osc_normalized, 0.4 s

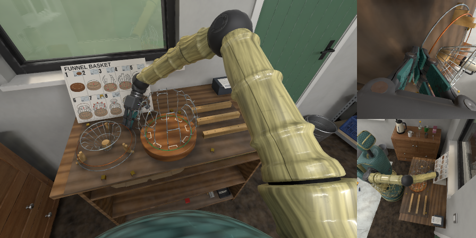R 715 163 886, -51 42 -75, -59 47 66, 3. Base. Head -9 44. Camera 131 -13 1459, 71 -11 -70, -16 -99 0

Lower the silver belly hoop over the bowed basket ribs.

[-0.016, 0.010, 0.214, 0.189, 0.233, 0.002, 1.00, 0.000, 0.000, 0.000, 0.000, 0.000]
